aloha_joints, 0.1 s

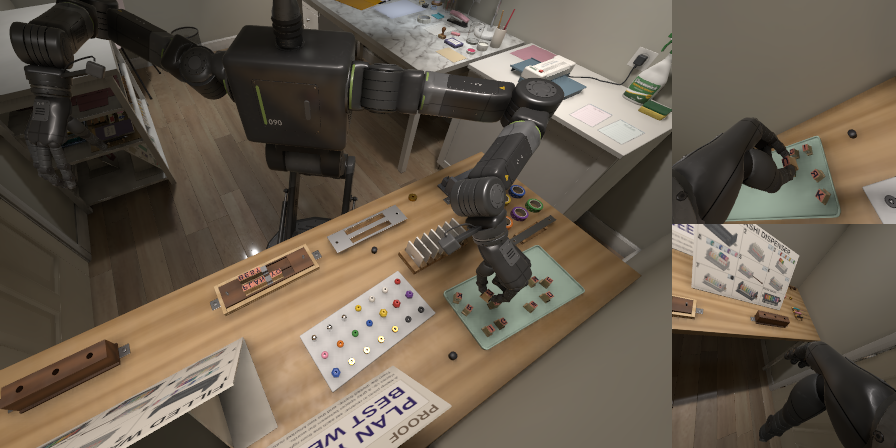R joints 57 114 -33 131 99 -64 29, 317 -399 242, 0 0 -100, 100 0 0, 96, tips 15 -12 123, 21 106 124, 4 106 125, -13 107 122, -28 104 102. L joints 117 86 -117 117 48 -81 86, 422 494 108, 5 6 -100, -63 -77 -8, 3, tips 15 -34 124, 16 -59 125, 6 -44 64, -10 -41 57, -21 -40 52. Torso joints 276. Base. Camera 721 218 694, -58 -9 -81, -15 99 0
[2.045, 1.502, -2.050, 2.047, 0.841, -1.422, 1.500, 0.03, 0.015, -0.034, 0.124, 0.016, -0.059, 0.125, 0.006, -0.044, 0.064, -0.010, -0.041, 0.057, -0.021, -0.040, 0.052, 0.988, 1.985, -0.584, 2.283, 1.720, -1.121, 0.499, 1.00, 0.015, -0.012, 0.123, 0.021, 0.106, 0.124, 0.004, 0.106, 0.125, -0.013, 0.107, 0.122, -0.028, 0.104, 0.102, 0.276, 0.000, 0.000, 0.000]

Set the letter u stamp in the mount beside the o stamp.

[2.024, 1.581, -2.018, 2.176, 0.867, -1.194, 1.187, 0.00, 0.016, -0.045, 0.121, 0.018, -0.049, 0.122, 0.006, -0.044, 0.063, -0.011, -0.042, 0.056, -0.021, -0.041, 0.052, 0.989, 1.985, -0.584, 2.284, 1.719, -1.121, 0.499, 1.00, 0.015, -0.012, 0.123, 0.021, 0.106, 0.124, 0.004, 0.106, 0.125, -0.013, 0.107, 0.122, -0.028, 0.104, 0.102, 0.276, 0.000, 0.000, 0.000]
